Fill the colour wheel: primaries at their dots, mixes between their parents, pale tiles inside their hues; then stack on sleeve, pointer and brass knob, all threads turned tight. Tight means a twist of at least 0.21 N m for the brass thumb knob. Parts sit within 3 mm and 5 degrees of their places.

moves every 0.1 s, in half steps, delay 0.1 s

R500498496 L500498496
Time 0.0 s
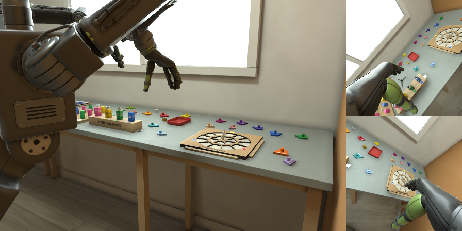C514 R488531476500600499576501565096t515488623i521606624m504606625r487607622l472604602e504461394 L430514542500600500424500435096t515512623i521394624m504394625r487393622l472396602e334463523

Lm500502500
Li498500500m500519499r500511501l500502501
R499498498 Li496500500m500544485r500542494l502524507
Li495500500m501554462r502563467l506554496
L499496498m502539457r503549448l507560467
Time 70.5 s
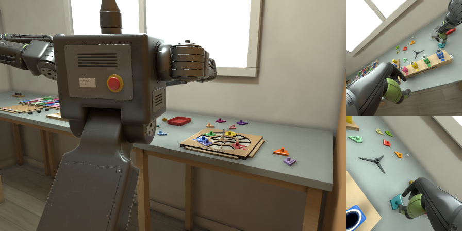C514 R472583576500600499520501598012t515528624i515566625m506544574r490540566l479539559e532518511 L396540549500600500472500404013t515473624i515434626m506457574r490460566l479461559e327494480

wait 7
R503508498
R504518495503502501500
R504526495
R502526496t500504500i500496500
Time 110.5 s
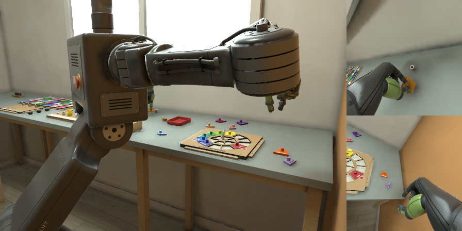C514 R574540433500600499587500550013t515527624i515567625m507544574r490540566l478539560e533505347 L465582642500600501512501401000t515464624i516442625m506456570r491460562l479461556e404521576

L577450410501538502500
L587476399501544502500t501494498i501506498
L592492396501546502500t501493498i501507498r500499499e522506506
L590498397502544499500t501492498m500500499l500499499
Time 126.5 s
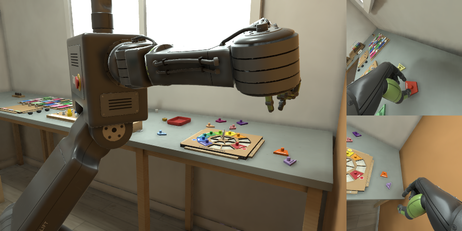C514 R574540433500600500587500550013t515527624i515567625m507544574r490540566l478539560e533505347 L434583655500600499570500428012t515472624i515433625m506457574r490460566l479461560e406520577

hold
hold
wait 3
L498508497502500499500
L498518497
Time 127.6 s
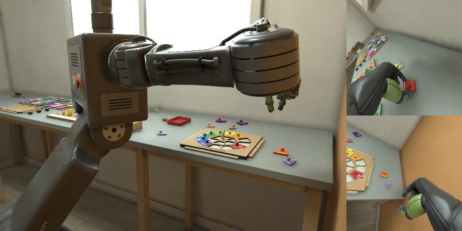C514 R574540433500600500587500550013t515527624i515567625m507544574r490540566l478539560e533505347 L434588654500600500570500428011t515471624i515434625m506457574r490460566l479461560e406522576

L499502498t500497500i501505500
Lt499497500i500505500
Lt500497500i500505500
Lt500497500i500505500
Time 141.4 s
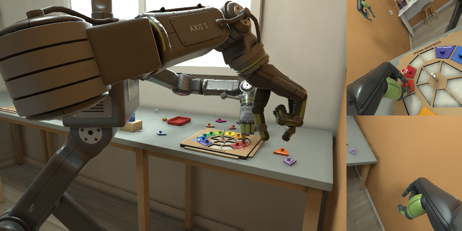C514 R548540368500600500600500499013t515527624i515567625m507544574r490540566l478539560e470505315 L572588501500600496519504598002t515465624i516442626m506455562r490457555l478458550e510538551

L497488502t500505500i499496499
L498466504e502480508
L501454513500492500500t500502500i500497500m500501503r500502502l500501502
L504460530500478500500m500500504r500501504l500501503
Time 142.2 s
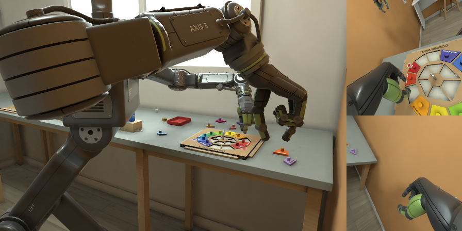C514 R548540368500600500600500499013t515527624i515567625m507544574r490540566l478539560e470505315 L574579512501600497490503599012t515472624i515433626m506456569r490459562l478460556e504533560

L521498597501424502500m500500502r500500502
L521498597501426502500m500500502r500500502
L521498597503426501500m500500502r500500502l500500502e460474531
L521498597503424501500m500500502r500501501
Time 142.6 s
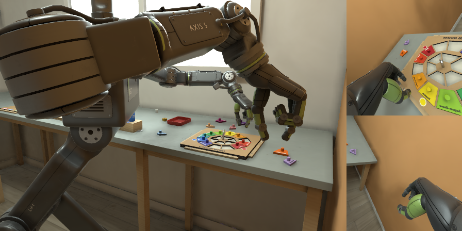C514 R548540368500600500600500499013t515527624i515567625m507544574r490540566l478539560e470505315 L579580533502600498439503579013t515473624i515433626m506456571r490459565l478460558e492530568

L520496595500424500500m500500502l501500501
L521498597500424500500
L521498597501424502500m500500501l501501501
L521498597501424502500
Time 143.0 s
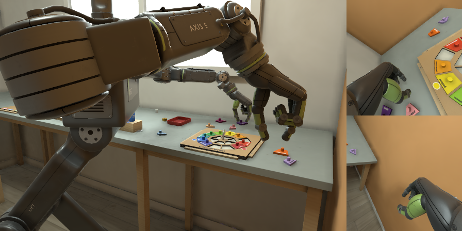C514 R548540368500600500600500499013t515527624i515567625m507544574r490540566l478539560e470505315 L584579555502600500406502533013t515473624i515433626m506456573r490460566l479460559e486526573

L521498597500426500500
L519498591500428500500
L519498582501434502500
L516498570501444502500
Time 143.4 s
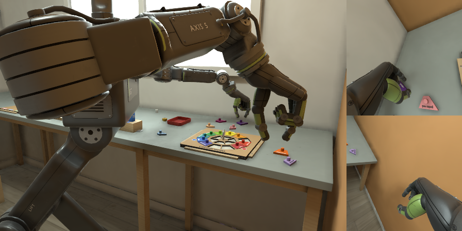C514 R548540368500600499600500499013t515527624i515567625m507544574r490540566l478539560e470505315 L588579576501600500402501479013t515473624i515433626m506456574r490460566l479461560e488525572

L511500554501456502500
L508506537500470500500
L505510520500482500500
L501512509
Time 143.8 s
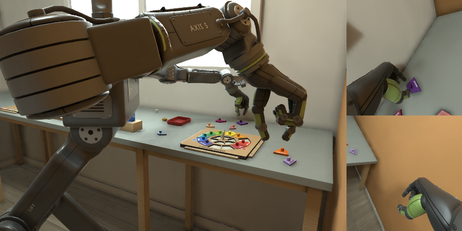C514 R548540368500600499600500499013t515527624i515567625m507544574r490540566l478539560e470505315 L591580588500600499415500448013t515473624i515433626m506456574r490460566l479461560e494526569

L498510501500498500500
hold
hold
hold
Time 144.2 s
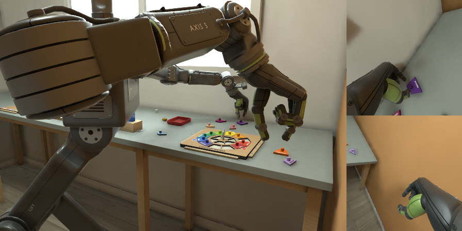C514 R548540368500600499600500499013t515527624i515567625m507544574r490540566l478539560e470505315 L591583589500600499417500445013t515473624i515433626m506456574r490460566l479461560e495527568

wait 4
L497508499503498501500
L497518499
L499524498e507502496
L497524499t500496501i500505500
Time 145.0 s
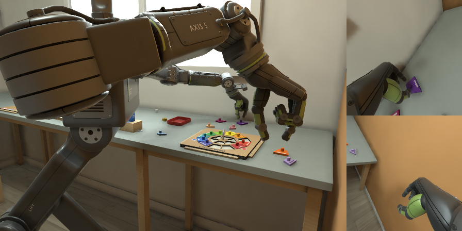C514 R548540368500600499600500499013t515527624i515567625m507544574r490540566l478539560e470505315 L591585589500600501417500444013t515473624i515433626m506456574r490460566l479461560e495528568

L497516499
L497510499t500495500i500506500
Lt500494500i500506500
L499500498t500494500i500506500
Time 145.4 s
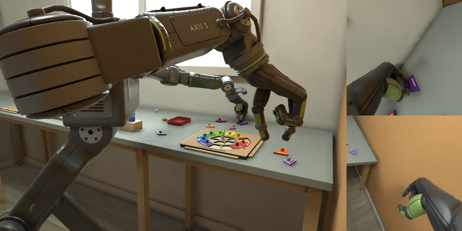C514 R548540368500600499600500499013t515527624i515567625m507544574r490540566l478539560e470505315 L591589590500600501417500444007t515469625i515438626m506456574r490460566l479461560e495529567

Lt500495500i501506500
Lt500498499i500503499
Lt501493497i501507497m500500499r500500499l500500499
Lt501490496i502510496m500500497r500500497l501500497
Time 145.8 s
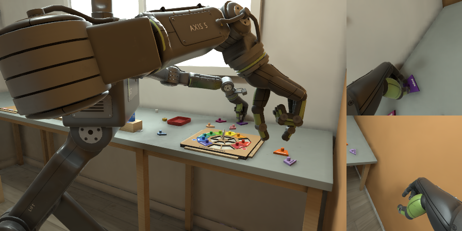C514 R548540368500600499600500499013t515527624i515567625m507544574r490540566l478539560e470505315 L591589590500600501417500444002t515466625i516442626m506456574r490460566l479461560e495529567

L497492499i501509497
L495468496500502500500m500500497r500500497l501500497
L492438486500504500500m500500497r500500497l501500497
L477410462500512500500m500500497r500500497
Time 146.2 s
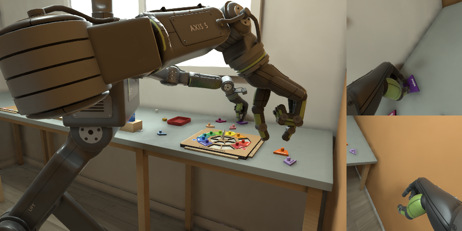C514 R548540368500600499600500499013t515527624i515567625m507544574r490540566l478539560e470505315 L591587589500600501417500445000t515464624i516443626m506456571r490460563l479461557e495528568

L463392434497522499500m500500497r500500497l500500498
L448386405497532499500
L439388385497538499500m500500497r500499497l500499498
L436396377496540500500
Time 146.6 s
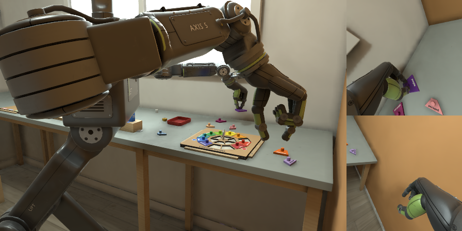C514 R548540368500600499600500499013t515527624i515567625m507544574r490540566l478539560e470505315 L584566576501600500409501458000t515464624i516442626m507456567r490461559l479461554e485520574

L434408374496542500500t501492498m500500497l500499498
L434438374496542500500
L433472377497542502500m500499498r500499499l500499499
L433500377495542503500
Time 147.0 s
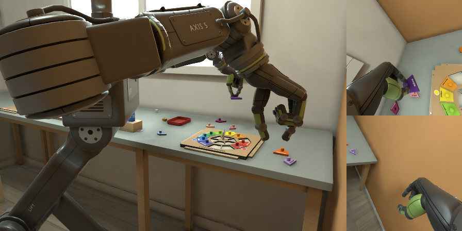C514 R548540368500600500600500499013t515527624i515567625m507544574r490540566l478539560e470505315 L571548549501600498401501486001t515465624i516443626m507456564r490460557l479460552e477515578

L434522374495542503500e493494504
L435550376494542501500t501491497r499498499l500499500e499504498
L436572377494540501500e507520496
L439588383495538503500e520532490
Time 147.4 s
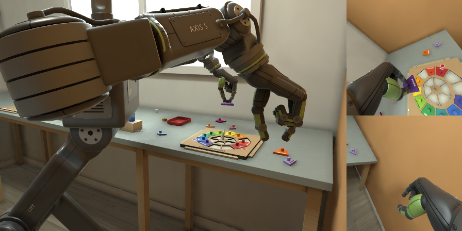C514 R548540368500600500600500499013t515527624i515567625m507544574r490540566l478539560e470506315 L557552523499600496401500517001t515465624i516443626m507455563r490458556l478459551e476514578

L445588393497536502500e528534488
L455586413496530500500e526540485
L465580434496522500500
L474568457498514501500
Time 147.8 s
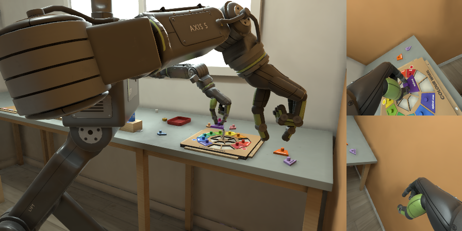C514 R548540368500600500600500499013t515527624i515567625m507544574r490540566l478539560e470505315 L546571500497600494409500542001t515465624i516443626m507455563r490457556l478458551e481522576

L486550476500508500500
L494530490
L496512498
L497504499
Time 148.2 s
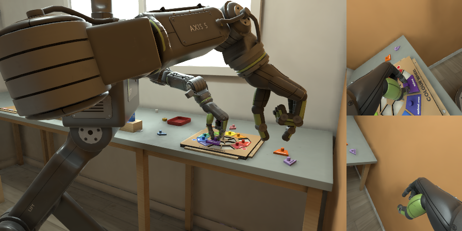C514 R548540368500600500600500499013t515527624i515567625m507544574r490540566l478539560e470505315 L542583493496600494412499548001t515465624i516443626m507455563r490457556l478458551e483528573

hold
hold
hold
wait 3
L499502503496498498500
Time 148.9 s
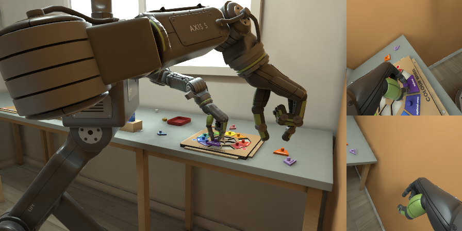C514 R548540368500600500600500499013t515527624i515567625m507544574r490540566l478539560e470505315 L542584493496600493412499548001t515465624i516443626m507455563r490457556l478458551e483529573

L501506506493498497500
L500510504495498499500
L499510503
L500506504
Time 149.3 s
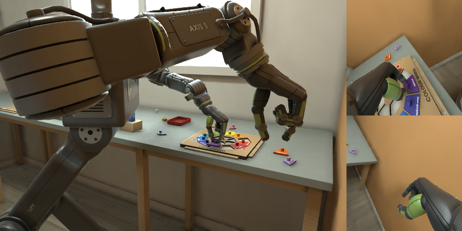C514 R548540368500600500600500499013t515527624i515567625m507544574r490540566l478539560e470505315 L543586494497599490412502547001t515465624i516443626m507455563r490457556l478458551e481528574

L501502506
L499502503507500496500
L496502498512500493500
L497502495510500494500
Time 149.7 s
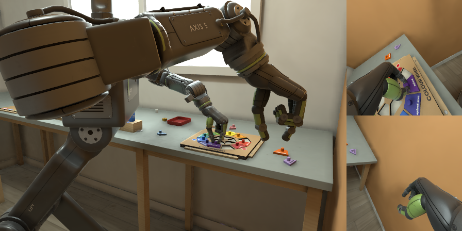C514 R548540368500600500600500499013t515527624i515567625m507544574r490540566l478539560e470505315 L543587494499600493412502547001t515465624i516443626m507455563r490457556l478458551e481529574

L498502497507500496500
L497502499
Lt502492498
hold
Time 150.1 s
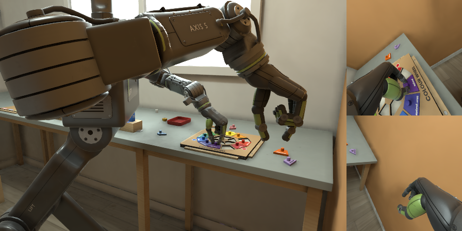C514 R548540368500600500600500499013t515527624i515567625m507544574r490540566l478539560e470505315 L543587494501600498412502547001t515465624i516443626m507455563r490457556l478458551e483531573

hold
L500498500500498500500t501496499i501505499
Lt499500500i500499500
Lt500502500i500498500
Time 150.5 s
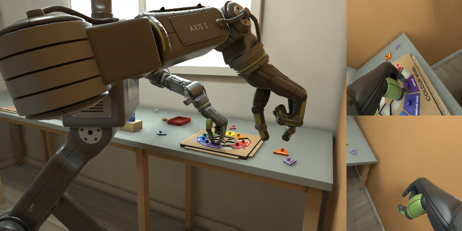C514 R548540368500600500600500499013t515527624i515567625m507544574r490540566l478539560e470505315 L543587494501600498411502546002t515465624i516442626m507455563r490457556l478458551e483531573

L498494501t500504500i499496500
L499470505500498500500t500504500i499496500
L501442518500494500500i499496500m500500502r500501502l500501501
L507416547500484500500m500502504r500501504l501502503
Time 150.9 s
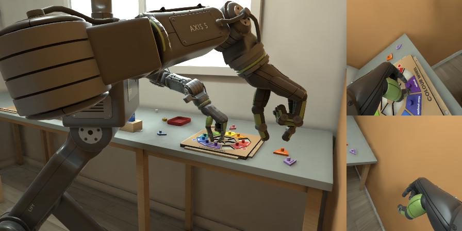C514 R548540368500600500600500499013t515527624i515567625m507544574r490540566l478539560e470505315 L543583495501600498411502545008t515469624i515438626m507455563r490457556l478458551e482530573

L513400576500472500500t500503500i500496500m500501507l501502506
L519400603501458502500m500500505r500501506l500500504
L524412623501450502500m500499504l500500502
L529440630503446501500r500501505l500500502
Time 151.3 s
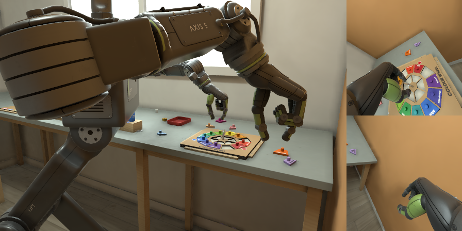C514 R548540368500600500600500499013t515527624i515567625m507544574r490540566l478539560e470505315 L547563513501600498402502522013t515472624i515434626m507456570r490459562l478460556e475518578

L530468631503446501500m499500502r500500502
L530488629500448500500m499500502r500500502
L531496630500446500500l501500501
L531500630501446502500m500500502
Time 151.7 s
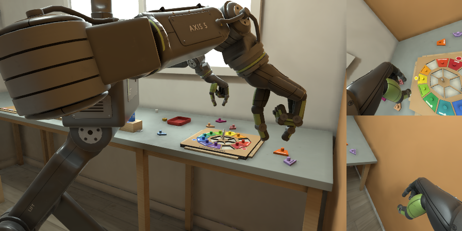C514 R548540368500600500600500499013t515527624i515567625m507544574r490540566l478539560e470505315 L553557542502600499402501482013t515473624i515433626m506456572r490460566l478460558e465511581

L530500631501446502500
L530506631503446501500m500501501l500501501
L528518628503448501500
L524542623501450502500
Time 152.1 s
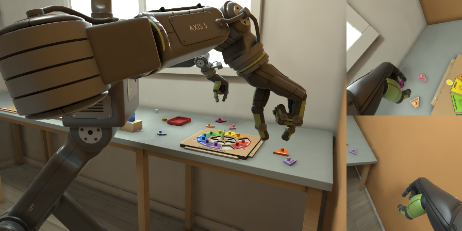C514 R548540368500600500600500499013t515527624i515567625m507544574r490540566l478539560e470505315 L559558570501600499417500444013t515473624i515433626m506456574r490460566l479461559e464510581

L519566614501454502500
L514580594503462501500e531522493
L511580573502470499500
L508564549502480499500
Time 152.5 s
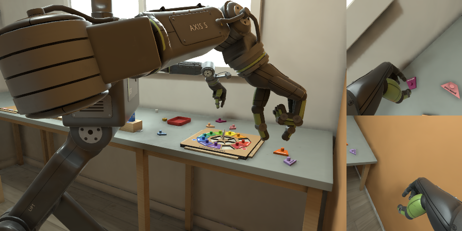C514 R548540368500600499600500499013t515527624i515567625m507544574r490540566l478539560e470505315 L563572594500600499438499421013t515473624i515433626m506457574r490460566l478461560e470515580

L505552527502488499500
L502530511502494499500
L500514500
hold
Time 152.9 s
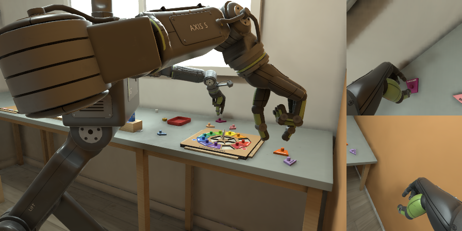C514 R548540368500600499600500499013t515527624i515567625m507544574r490540566l478539560e470505315 L564582600500600499445500416013t515473624i515433626m506457574r490460566l478461560e474519578

hold
hold
hold
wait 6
L497508499
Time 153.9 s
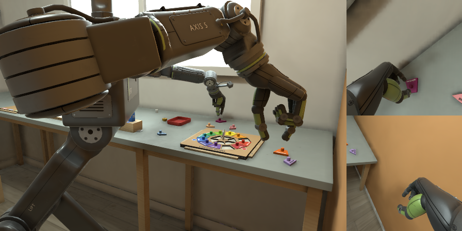C514 R548540368500600499600500499013t515527624i515567625m507544574r490540566l478539560e470505315 L564582599500600500445500416013t515473624i515433626m506457574r490460566l478461560e474519578

L497520499
L498526501
L498526501t500495500i500507500
L497520499
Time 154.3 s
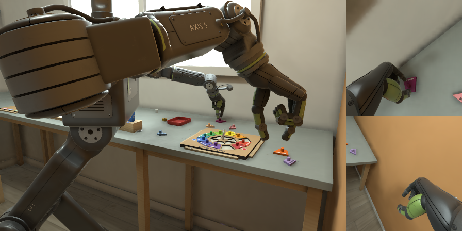C514 R548540368500600499600500499013t515527624i515567625m507544574r490540566l478539560e470505315 L564587600500600500445500416012t515472624i515434626m506457574r490460566l478461560e475520578

L499510498t500495500i500507500
L499502498t500495500i501507500
Lt500495500i501507500
Lt500499500i501504499
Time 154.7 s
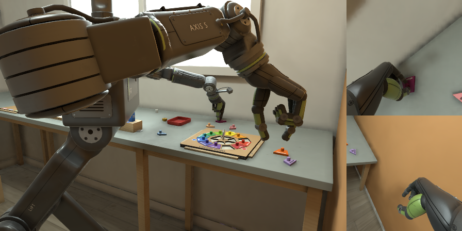C514 R548540368500600499600500499013t515527624i515567625m507544574r490540566l478539560e470505315 L564589599500600500445500416002t515466625i516442627m506457574r490460566l478461560e475522577

L497498499501500502500t500496498i501507497r500500499l501500499
Lt501491497i502511496m500500497r500500497l501500497
Lt501490497i501509497
L499492498t501490497m500500497r500500497l501500497
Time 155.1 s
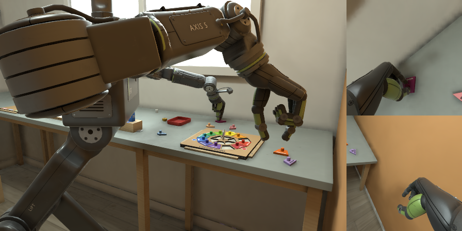C514 R548540368500600499600500499013t515527624i515567625m507544574r490540566l478539560e470505315 L564589599499600500445500416001t515467624i516444626m506457572r490460564l479461558e476522577

L499472494502504499500m500500497r500500497
L499444482501510497500m500500497r500500497l501500498
L498418457499524498500m500500497r500500497l500500498
L495402429500542500500
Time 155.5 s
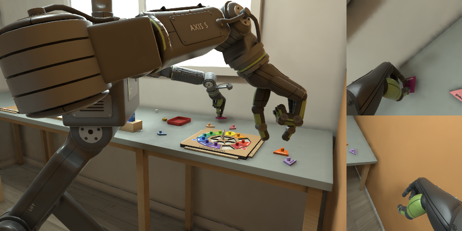C514 R548540368500600499600500499013t515527624i515567625m507544574r490540566l478539560e470505315 L564582597500600501441501419001t515466624i516444626m506456569r490460561l479461555e474520578

L492408400502558499500m500500497r500499497l500499498
L490428382501568497500
L485458374501574497500m500500497r500499498l500499498
L482480373501576497500
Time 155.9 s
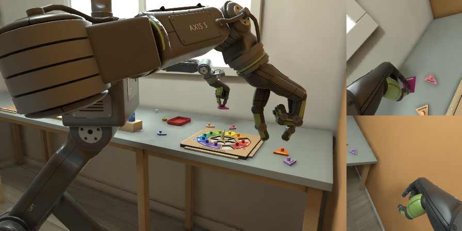C514 R548540368500600499600500499013t515527624i515567625m507544574r490540566l478539560e470505315 L563564575502600501412502453001t515466624i516444626m506456566r490459558l479460552e466512580

L482494373498574497500m500499498r500499499l500499499
L483500375496574498500
L482502376497574499500
L484500376498576497500r499499499l500499500
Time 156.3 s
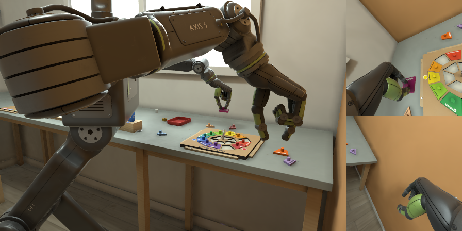C514 R548540368500600499600500499013t515527624i515567625m507544574r490540566l478539560e470505315 L559563548504600500400504506001t515466624i516444626m506455563r490458557l478459551e463510581

L484498376496574498500
L486500375496574498500e550524491
L486498375496574498500e562528484
L488496379497574499500e573536478
